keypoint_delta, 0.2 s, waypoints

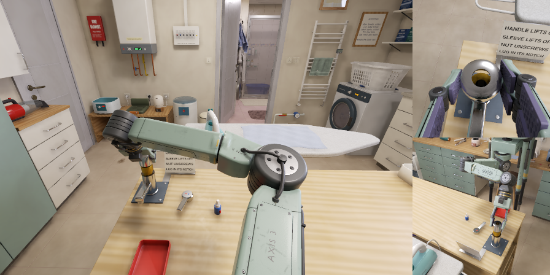R -222 372 583, -7 75 66, 99 0 11, 48. Camera 546, 0 45 89, 100 0 0

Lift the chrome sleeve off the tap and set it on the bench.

R507476502509500501491500499
